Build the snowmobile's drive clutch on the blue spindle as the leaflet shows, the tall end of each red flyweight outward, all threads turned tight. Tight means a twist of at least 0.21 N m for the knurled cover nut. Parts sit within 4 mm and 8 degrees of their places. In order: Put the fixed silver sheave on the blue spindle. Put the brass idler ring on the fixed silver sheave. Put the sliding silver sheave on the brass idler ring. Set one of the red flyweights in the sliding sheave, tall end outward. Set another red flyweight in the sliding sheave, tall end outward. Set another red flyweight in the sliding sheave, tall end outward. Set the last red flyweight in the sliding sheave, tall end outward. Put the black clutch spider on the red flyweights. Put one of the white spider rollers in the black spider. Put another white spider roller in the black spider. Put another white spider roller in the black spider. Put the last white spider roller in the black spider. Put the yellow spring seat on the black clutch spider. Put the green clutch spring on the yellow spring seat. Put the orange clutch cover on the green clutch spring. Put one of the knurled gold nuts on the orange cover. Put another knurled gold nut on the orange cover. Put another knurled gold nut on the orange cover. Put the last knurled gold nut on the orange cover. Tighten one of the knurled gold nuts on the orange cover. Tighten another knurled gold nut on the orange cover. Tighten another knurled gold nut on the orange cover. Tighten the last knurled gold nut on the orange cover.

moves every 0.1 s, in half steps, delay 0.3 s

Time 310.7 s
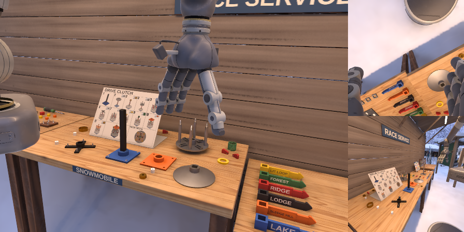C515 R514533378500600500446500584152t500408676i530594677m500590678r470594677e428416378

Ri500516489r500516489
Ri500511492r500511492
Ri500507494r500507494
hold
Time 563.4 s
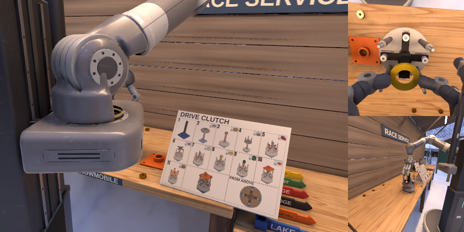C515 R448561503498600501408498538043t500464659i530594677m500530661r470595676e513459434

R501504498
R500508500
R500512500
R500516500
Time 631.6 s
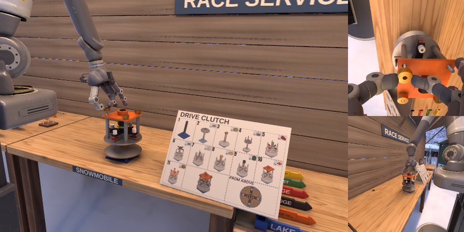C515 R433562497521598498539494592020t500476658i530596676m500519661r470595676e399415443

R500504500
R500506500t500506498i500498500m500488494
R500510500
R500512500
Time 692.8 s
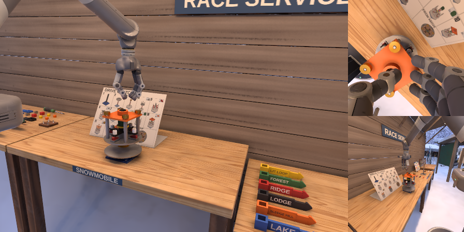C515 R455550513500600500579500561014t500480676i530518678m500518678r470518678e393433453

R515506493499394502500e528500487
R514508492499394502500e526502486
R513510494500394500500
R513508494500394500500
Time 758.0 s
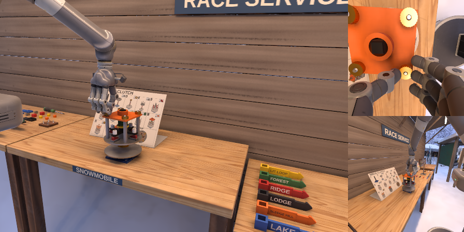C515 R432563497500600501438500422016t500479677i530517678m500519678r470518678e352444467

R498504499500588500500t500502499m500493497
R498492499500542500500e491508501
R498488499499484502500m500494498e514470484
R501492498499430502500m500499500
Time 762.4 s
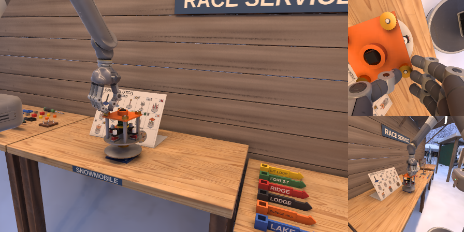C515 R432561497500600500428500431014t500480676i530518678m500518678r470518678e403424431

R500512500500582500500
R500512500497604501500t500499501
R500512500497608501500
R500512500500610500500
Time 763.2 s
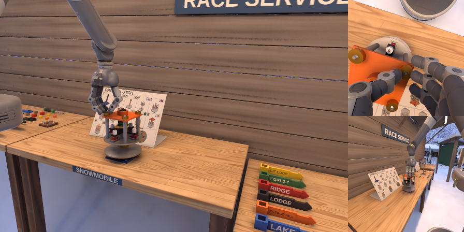C515 R432563497500600501407500536015t500480675i530518678m500518677r470518678e397424436

R502512501500610500500t500499501
R500512500500610500500t500499501
R500512500500612500500t500499502m500500502
R500512500499614502500
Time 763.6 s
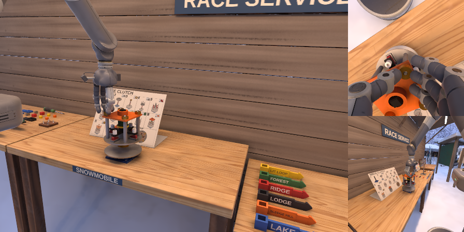C515 R432563497500600500474500597015t500480675i530518678m500518678r470518678e392425440

R503512499499614502500e471510528
R503512499498614499500e468510529
R501512498498614499500m500499500e471510528
R501512498500616500500m500499499
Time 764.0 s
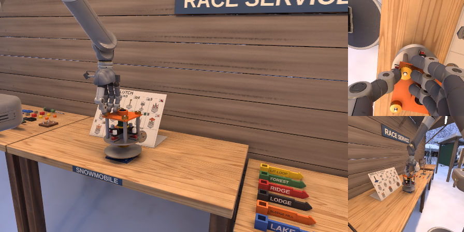C515 R433563497499600500547500588016t500480676i530518678m500519679r470517677e386425444

R501512498500616500500
R501512498500614500500
R500512500499614497500m500498499
R500512500499614497500
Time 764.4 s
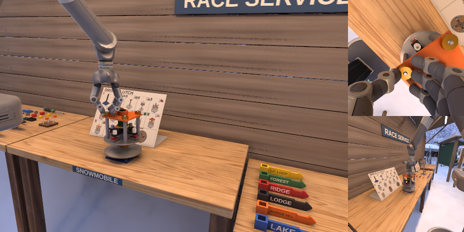C515 R433563497499600500598501520016t500480676i530518678m500519679r470518678e380427448

R500512500498616499500t500499500m500497499
R501510498498616499500
R501510498498614499500i500502501
R498510499498614499500m500496499e450534539
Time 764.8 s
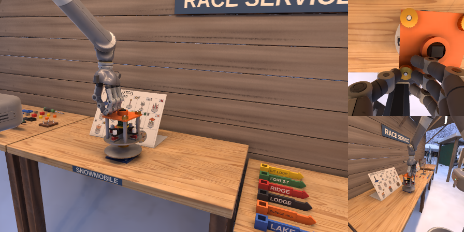C515 R432563497499600500578501438017t500480676i530516677m500520679r470518678e372430454

R498510499499614497500t500500501
R498510499499614497500
R500510500498614499500m500496499
R500510500497616501500m500495499
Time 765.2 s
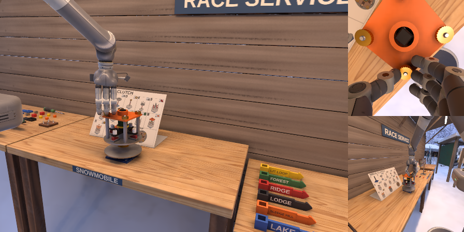C515 R432563497499600500503500400017t500479676i530518678m500519678r470518678e361436460

R500510500498616499500
R498510499498614499500t500501500m500495498
R497510501499614502500
R499506502499596502500m500495498e473550528
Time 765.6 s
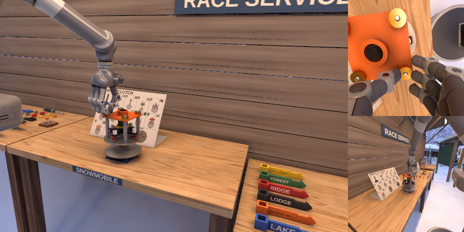C515 R432563497500600500425500434017t500479676i530518678m500519679r470518678e350446469

R500494500500552500500t500501501e490512505
R498488499500498500500m500494498
R501490498499440502500m500496499
R501496498499402502500t500500499m500502501
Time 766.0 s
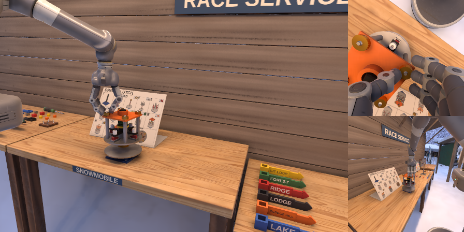C515 R432563497500600500400500493015t500479676i530518678m500517677r470518678e344455473

R503500499500390500500
R501500498500386500500m500504501
R500498500500386500500
R502500501500388500500
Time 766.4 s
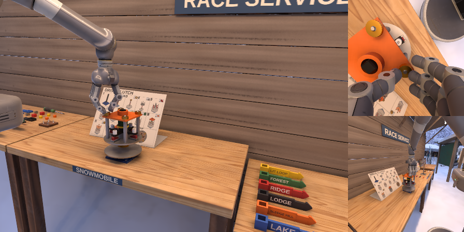C515 R432562497500600500424500435012t500480676i530518678m500516677r470518678e351444467

R503500499500388500500
R500500500502388501500
R500500500502388501500
R503500499500388500500
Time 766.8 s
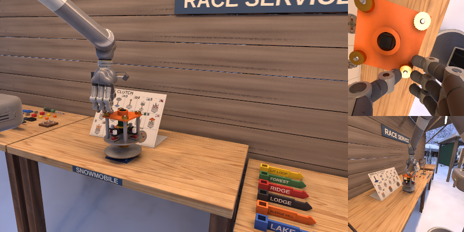C515 R433562497500600500502500400015t500480676i530518678m500518678r470518678e362435459

R502500501500388500500
R499500502500388500500
R500498500500388500500
R500498500499388502500
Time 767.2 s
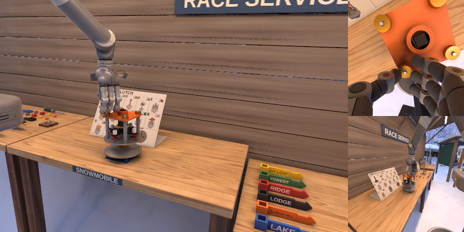C515 R433562497500600500578500437015t500480676i530518678m500518678r470518678e372429452

R502500501499388502500
R501500503500388500500
R499500502502388501500
R497500501501388503500
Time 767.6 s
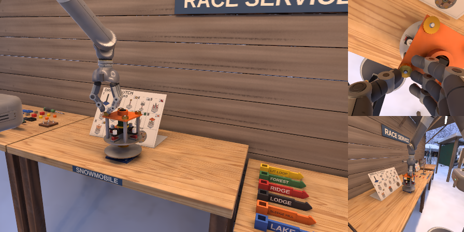C515 R433561497500600500598500519015t500480676i530518678m500518678r470518678e380426447

R500500500500390500500
R500500500500392500500
R498500499500394500500
R500500500500394500500
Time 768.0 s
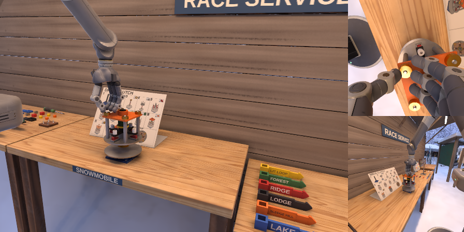C515 R433561497500600500549500587015t500480676i530518678m500518678r470518678e386425442

R500500500500394500500
R498500499500392500500
R498500499499392502500
R499500497499394502500
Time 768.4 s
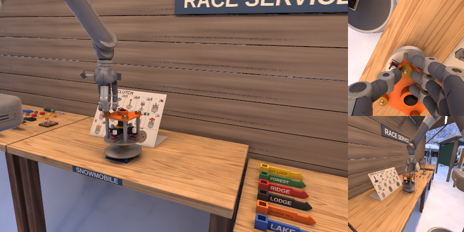C515 R432561498500600500470500595015t500480676i530518678m500518678r470518678e391424439

R501502498500394500500
R500502500500394500500
R498500499500394500500e517500489
R501500498500392500500
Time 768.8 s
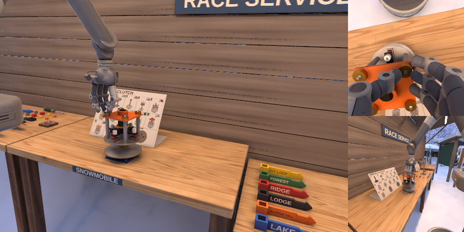C515 R432561497500600500409500541015t500480676i530518678m500518678r470518678e397424435

R501500498500392500500
R501500498501394503500
R500500500501422503500
R500500500500466500500
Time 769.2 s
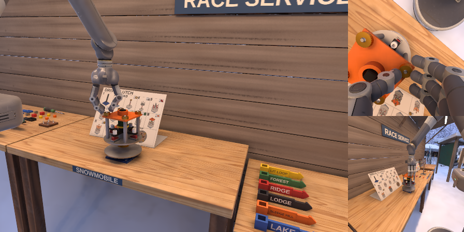C515 R432561497500600500408500461015t500480676i530518678m500518678r470518678e401424433

hold
hold
R501502498
R501510498
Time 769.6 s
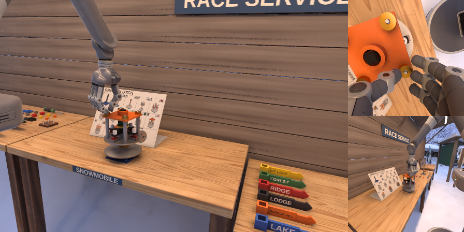C515 R432562497499600500428500431015t500480676i530518678m500518678r470518678e404425431

R500520500500508500500
R499516502500546500500
R500512500500588500500t500499501
R498512499500606500500t500498501m500501501
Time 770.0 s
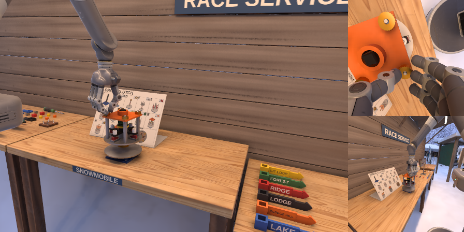C515 R432563497500600500426500433015t500481675i530518678m500519678r470518678e404425432

R497512501500608500500t500501500i500498500m500499500r500499500
R499512502497610501500t500502499i500497499m500498500r500498499
R499510502499610502500t500503499
R499510502500608500500
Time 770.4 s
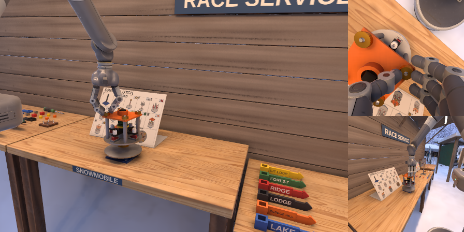C515 R432563497500600501400500500015t500481675i530518678m500520678r470518678e400424435

R500510500500608500500t500502500
R499510502500610500500
R501510503499612502500
R501510503499614502500
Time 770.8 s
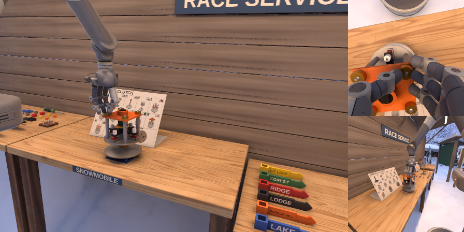C515 R432563497500600500432500574015t500481674i530515677m500520677r470516677e395424438

R502510501500614500500
R502510501500616500500
R502510501500616500500
R502510501498614499500
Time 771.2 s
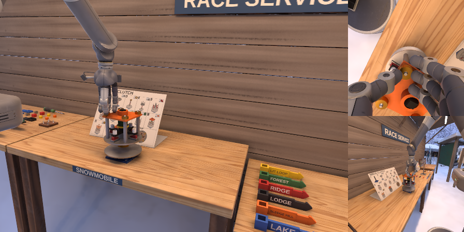C515 R432563497500600500512500599015t500481674i530515677m500519677r470516677e390425442

R502510501498614499500
R502510501500614500500e466512528
R503510499500616500500
R501510498501614498500
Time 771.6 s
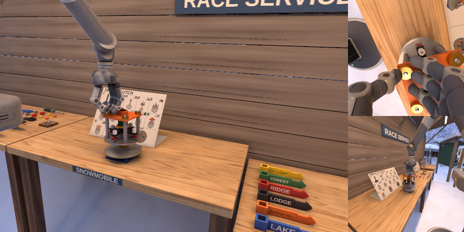C515 R433563497500600500584501555015t500481674i530515677m500519678r470516677e384426446

R501510498499614497500
R501510498498614499500
R501510498500614500500
R501510498500616500500
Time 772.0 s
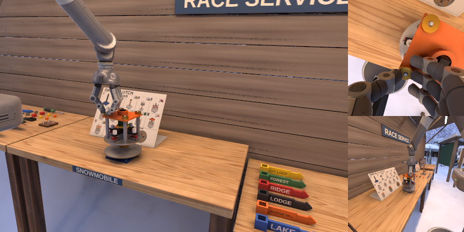C515 R433563497500600500596500471015t500481674i530515677m500519678r470516677e376428451

R501510498498616499500
R500510500498614499500
R498510499498614499500
R498510499498614499500
